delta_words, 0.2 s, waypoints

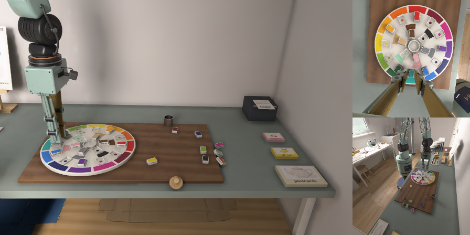R -372 498 841, 0 100 0, 0 0 -100, 26. Base. Camera 566, 2 45 89, 100 -5 0

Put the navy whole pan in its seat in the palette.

R right 33 up 6 away 8 cw 7 B500500500
